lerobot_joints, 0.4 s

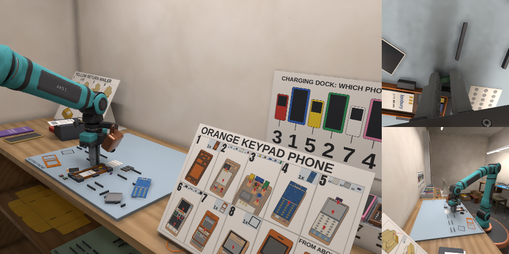R joints -17 -7 121 0 66 86, 534 142 29, 0 0 -100, 94 35 0, 13. Base. Camera -113 -776 496, 77 57 -28, 61 -79 5
{"j1.pos": -16.7, "j2.pos": -7.0, "j3.pos": 121.0, "j4.pos": -0.1, "j5.pos": 66.1, "j6.pos": 86.0, "grip.pos": 12, "forward.pos": 0.0, "left.pos": 0.0, "turn_left.pos": 0.0}

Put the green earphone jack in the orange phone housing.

{"j1.pos": -12.2, "j2.pos": -9.8, "j3.pos": 120.6, "j4.pos": 0.0, "j5.pos": 69.2, "j6.pos": 98.5, "grip.pos": 10, "forward.pos": 0.1, "left.pos": 0.0, "turn_left.pos": 0.0}
